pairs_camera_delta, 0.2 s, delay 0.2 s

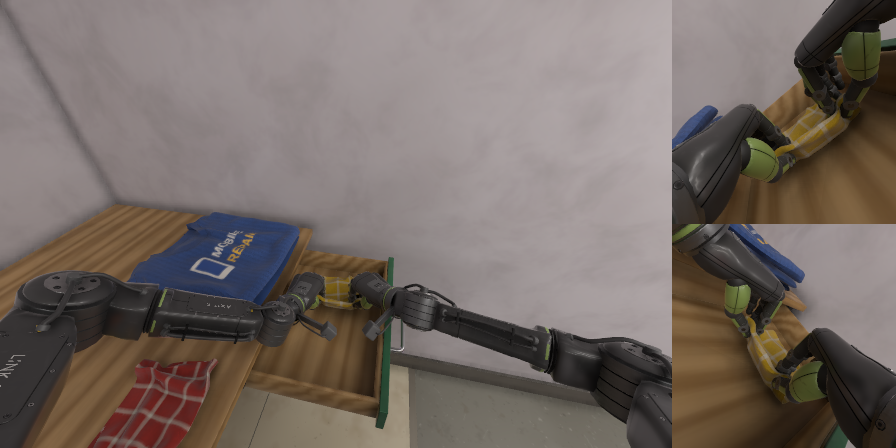R 48 205 688, -25 57 78, -52 -76 39, 0, tips 16 36 125, 21 50 126, 7 51 126, -13 47 122, -27 49 109. L -45 198 702, 14 48 86, -30 85 -43, 0, tips 16 -35 123, 21 -48 125, 3 -46 124, -12 -47 122, -28 -49 110. Base. Head 0 36. Camera 1296, 0 -81 -59

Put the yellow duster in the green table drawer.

R: position x=-1 y=+2 z=+0 grip=+1 thumb thumb_x=+5 thumb_y=+42 thumb_z=-24 index index_x=-3 index_y=-25 index_z=-13 middle middle_x=-2 middle_y=-11 middle_z=-6 ring ring_x=+0 ring_y=+1 ring_z=+0 little little_x=+0 little_y=+0 little_z=+0 | L: position x=-2 y=+2 z=+0 thumb thumb_x=+5 thumb_y=-37 thumb_z=-20 index index_x=-3 index_y=+23 index_z=-12 middle middle_x=+3 middle_y=+10 middle_z=-6 little little_x=+0 little_y=+0 little_z=+0 | base forward=+0 left=+0 turn_left=+0.0 | head pan=+0.0 tilt=+0.1
